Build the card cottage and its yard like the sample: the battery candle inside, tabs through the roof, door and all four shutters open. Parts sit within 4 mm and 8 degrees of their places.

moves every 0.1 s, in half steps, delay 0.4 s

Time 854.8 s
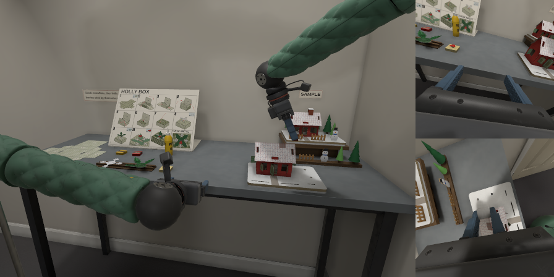C516 R568552427542590490476501403024e588445327 L486577398519526595598500481092e355539375

hold
R496514497
R496530499
R496530499
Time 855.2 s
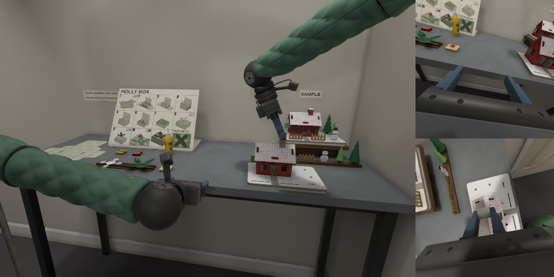C516 R561551428542591492481500402024e587446329 L486577398519526595598500481092e355539375

R496518499
R498506498
hold
hold
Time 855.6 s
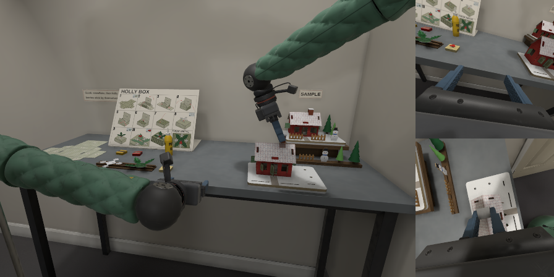C516 R561556428542591492481500402024e586449331 L486577398519526595598500481092e355539375

hold
R498498498500500500514
hold
hold
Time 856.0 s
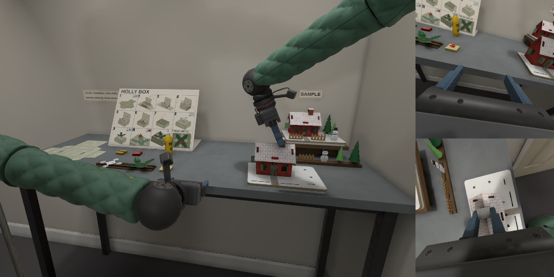C516 R561558428542591492481500402024e586449331 L486577398519526595598500481092e355539375

hold
R498490500
R498472500e501488504
R501454504501500504500
